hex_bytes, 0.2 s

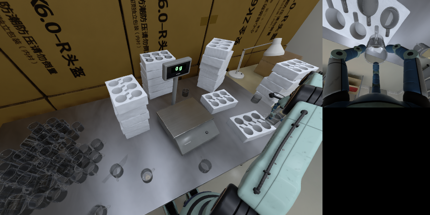R 696 567 457, -1 100 0, 96 1 28, 53, tips 0 -35 146, 29 17 146, -30 17 146. Base. Head -22 47. Camera 1505, 0 73 68, 100 0 0

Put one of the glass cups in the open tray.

7FD80691A8017FF7E9BB3800800800800800800800800800800800800800800
